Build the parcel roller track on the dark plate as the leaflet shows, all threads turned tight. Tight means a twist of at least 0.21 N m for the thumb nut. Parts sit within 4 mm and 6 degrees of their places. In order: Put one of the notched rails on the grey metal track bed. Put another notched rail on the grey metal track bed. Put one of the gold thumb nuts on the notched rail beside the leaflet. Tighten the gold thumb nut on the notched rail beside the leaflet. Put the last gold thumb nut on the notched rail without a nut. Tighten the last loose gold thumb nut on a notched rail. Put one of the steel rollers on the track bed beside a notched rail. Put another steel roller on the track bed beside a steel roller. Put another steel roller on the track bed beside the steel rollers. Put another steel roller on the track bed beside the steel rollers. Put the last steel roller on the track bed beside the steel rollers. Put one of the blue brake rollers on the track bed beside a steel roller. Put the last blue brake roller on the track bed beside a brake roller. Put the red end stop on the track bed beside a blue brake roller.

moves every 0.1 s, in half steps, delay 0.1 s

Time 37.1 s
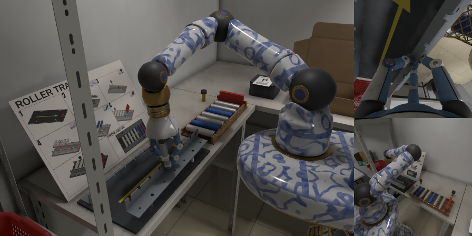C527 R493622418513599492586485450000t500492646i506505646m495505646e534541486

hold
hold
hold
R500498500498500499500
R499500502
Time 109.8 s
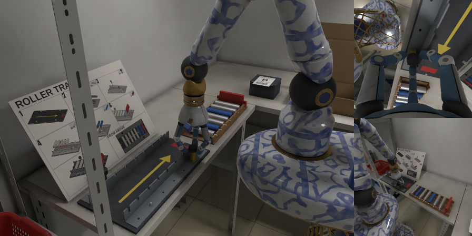C527 R512623441499600498420501560034t500475646i522513647m478512647e554493425

R500498500500396503500
R500498500500396503500
R500500500500396503500
R500500500500396503500
R500500500500396503500
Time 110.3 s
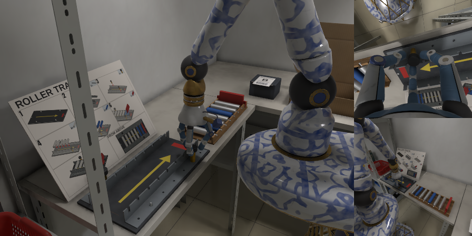C527 R512623441499600497406499466034t500475646i522513647m478512647e555493431

R500500500500396503500
R500500500500396503500
R500500500500396503500t500502500i497498500m503499500
R500500500500396503500t500505500i495497500m505498500
R500498500500404503500e504500508
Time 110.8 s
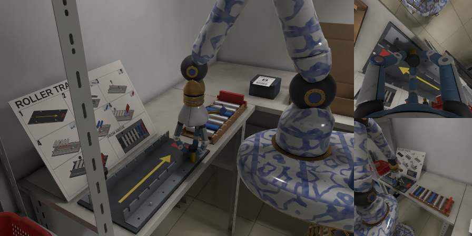C527 R512623441500600497476497403032t500476646i521512647m479512647e556493435

R500498500500440503500t500505500i495497500m505497500
R501500498499478502500t500505500i499500500m501499500
Rt500505500
R502500501500500500500t500503498i494496497m506497497
R500500500500508500500t500508496i487492493m514493493
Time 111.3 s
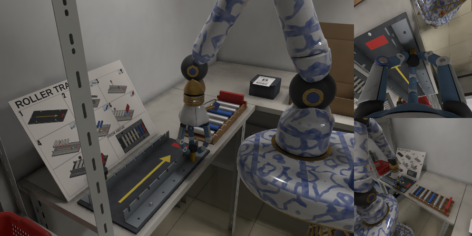C527 R512623441499600497513497401025t500481647i518511647m481510647e557493437

R500500500500542497500t500515492i478486487m523488487
R500500500500576497500t500522488i471483480m530484480
R500500500500594497500
R502498501500596497500
R502498501500596497500t500521488i470485480
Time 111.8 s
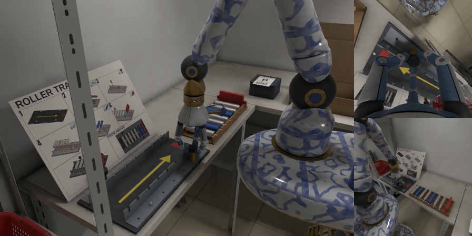C527 R512623441499600497457497410021t500482646i517509646m484510646e556493435

R500498500500596497500m527483481
R500498500500598497500
R499498502500598497500
R499498502500598497500
R499498502500596497500
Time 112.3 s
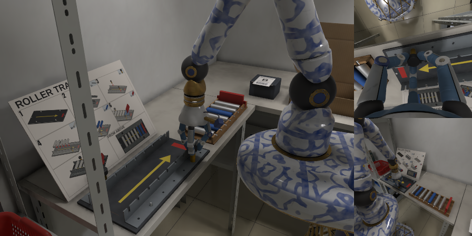C527 R512623441499600497402499479021t500482646i517509646m484510646e555493431

R500498503500596497500
R500498503500598497500
R500498503500598497500
R500498503500592497500i469487480m526484482
R500498503498576499500
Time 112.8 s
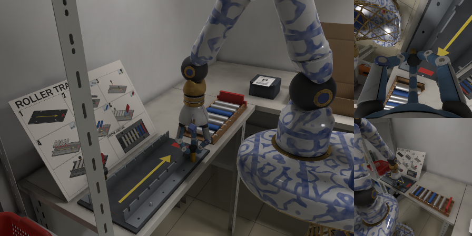C527 R512623440499600498424501564021t500482646i518508646m485509646e555493427

R500498503498562499500
R500498503500554497500
R499498504500550497500
R499498504500550500500
R500498503500550500500e498502483
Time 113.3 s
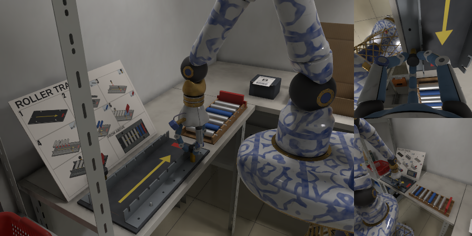C527 R512623440500600497470503595021t500481646i517508646m484508646e554494424

R500498503498550499500
R499498504498550499500
R499498504500550497500
R500498503501550498500
R500498503500550500500t500523487i470489481
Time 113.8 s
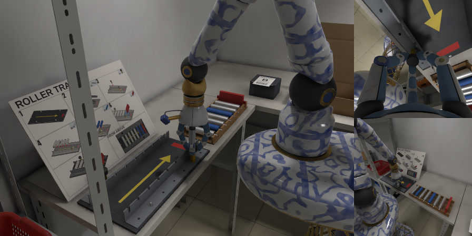C527 R512624440500600497517503598021t500481646i517508646m484508646e553495420

R500498503498550499500
R499498504498550499500
R499498504500550500500
R500498503500550500500
R500498503500550497500
